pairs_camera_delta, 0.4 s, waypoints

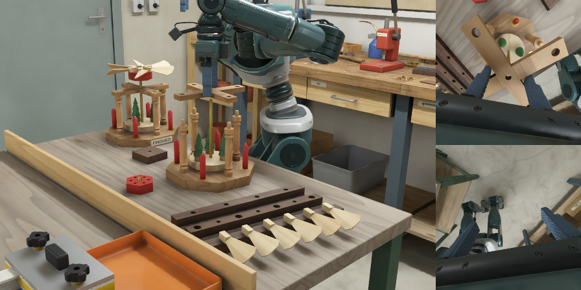R -131 -541 2056, 0 95 32, 3 -32 95, 110. L -18 -136 1269, 0 95 32, 20 -31 93, 59. Base. Camera 500, 1 -95 -32

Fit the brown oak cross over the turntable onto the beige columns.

R: position x=+1 y=-1 z=-1 | L: position x=+0 y=+19 z=+6 grip=-9 | base forward=+0 left=+0 turn_left=+0.0
